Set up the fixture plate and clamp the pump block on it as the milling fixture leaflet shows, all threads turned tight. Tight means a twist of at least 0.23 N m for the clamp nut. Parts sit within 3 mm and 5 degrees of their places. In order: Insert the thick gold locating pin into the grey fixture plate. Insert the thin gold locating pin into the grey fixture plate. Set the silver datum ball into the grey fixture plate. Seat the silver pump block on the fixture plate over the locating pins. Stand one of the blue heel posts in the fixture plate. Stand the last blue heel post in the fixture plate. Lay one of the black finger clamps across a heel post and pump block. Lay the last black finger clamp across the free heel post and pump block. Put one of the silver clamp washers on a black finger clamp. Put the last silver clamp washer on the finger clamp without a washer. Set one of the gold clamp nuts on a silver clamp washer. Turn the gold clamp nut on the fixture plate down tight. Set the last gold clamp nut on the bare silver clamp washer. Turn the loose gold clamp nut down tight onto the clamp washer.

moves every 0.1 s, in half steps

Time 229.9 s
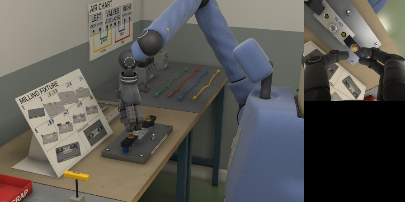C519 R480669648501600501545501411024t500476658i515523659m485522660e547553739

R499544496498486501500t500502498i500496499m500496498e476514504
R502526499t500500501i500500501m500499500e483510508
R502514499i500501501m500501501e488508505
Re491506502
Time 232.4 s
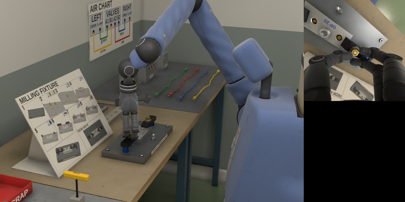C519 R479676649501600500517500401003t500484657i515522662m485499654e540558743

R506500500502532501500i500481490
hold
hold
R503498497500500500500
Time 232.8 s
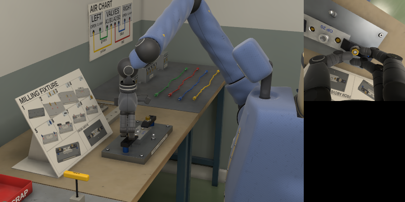C519 R479676650500600500503500400002t500485657i515522662m485498655e539559743

hold
Rt500514492i500479490m500497499
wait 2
Rt500509495i500486494m500498499
Rt500502499i500497499m500500499
Rt500499500i500501500m500501500
Rt500497500i500503500m500503500
Rt500496500i500505500m500504500
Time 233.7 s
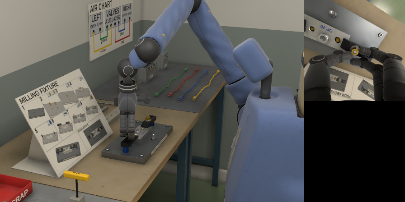C519 R479676650501600500503500400004t500484658i515522662m485499655e539559743

R502498499t500494500i500506499m500508501
R502496499t500485500i500512498m500518502
R501492498t500475503i500518510m500524505
R501478498t500479509i500515514m500527511
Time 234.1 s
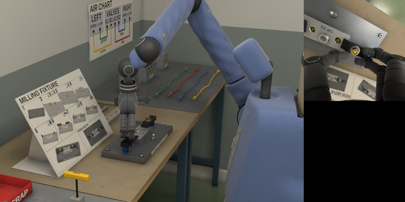C519 R479675650500600500503500400032t500470659i515533663m485515657e539559743

R502460499t500489508i500507509m500522509
R508436502i500504504m500516508
R512412508i500499496m500510504e552468498
R522398516i500499496e570460500
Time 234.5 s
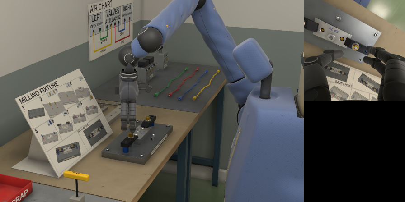C519 R480663651500600500503500400059t500459666i515542673m485538668e547554744

R531396523e575462506
R530410527
R528428526502500501500
R520452518t500499501
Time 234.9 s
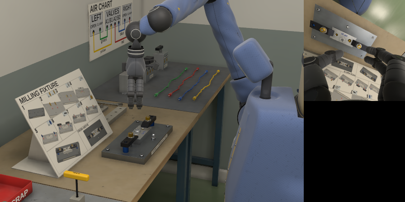C519 R486643657500600500503500400059t500459667i515540669m485540669e561547747

R514468508
R507482504
R506488502
hold
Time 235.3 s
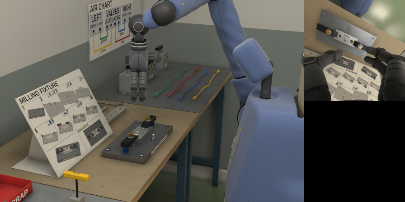C519 R488639659500600500503500400060t500458668i515540669m485540669e565546747

R502496499
hold
hold
hold
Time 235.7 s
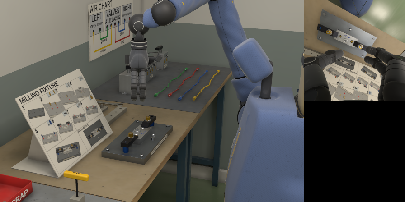C519 R488638659500600500503500400060t500458668i515540669m485540669e566546747

hold
hold
hold
hold
